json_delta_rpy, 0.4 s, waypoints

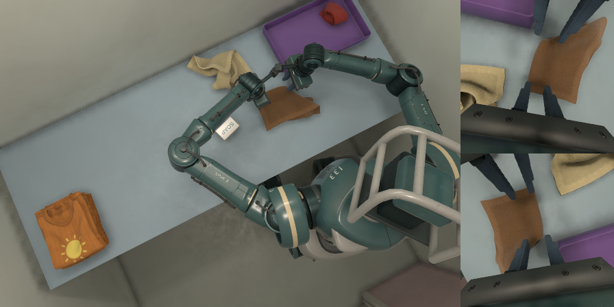R 477 35 880, -2 21 -98, 100 9 0, 32. L 459 138 869, 6 -29 -96, -98 -18 0, 26. Base. Camera 129 351 2061, 13 -4 -99, -25 -97 0

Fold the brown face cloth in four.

{"right": {"position": {"x": -32.4, "y": -39.8, "z": 12.8}, "rotation": {"roll": -1.1, "pitch": 0.2, "yaw": -26.2}}, "left": {"position": {"x": -31.0, "y": 2.4, "z": 7.7}, "rotation": {"roll": 3.8, "pitch": 0.4, "yaw": -12.6}}, "base": {"forward": 0.0, "left": 0.1, "turn_left": 0.0}}
